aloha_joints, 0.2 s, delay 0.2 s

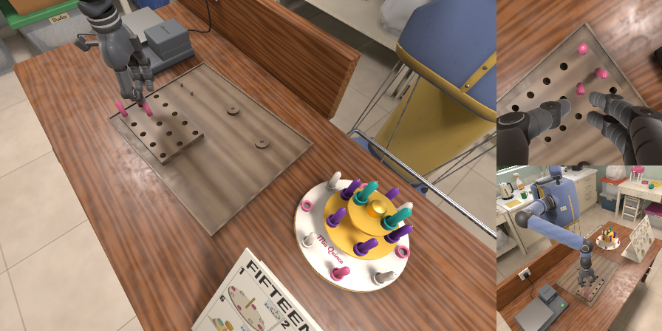R joints 117 38 -131 82 -69 24 -109, 880 -403 122, -1 1 -100, -51 -86 0, 23, tips 0 -24 177, 15 22 178, -15 22 178. Torso joints 575. Camera 898 178 594, -26 -43 -86, -85 52 0
[2.034, 0.667, -2.289, 1.436, -1.206, 0.416, -1.895, 0.15, 0.000, -0.024, 0.177, 0.015, 0.022, 0.178, -0.015, 0.022, 0.178, 0.575]

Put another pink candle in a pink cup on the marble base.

[2.030, 0.667, -2.289, 1.434, -1.203, 0.407, -1.887, 0.15, 0.000, -0.024, 0.176, 0.015, 0.022, 0.179, -0.015, 0.021, 0.177, 0.575]
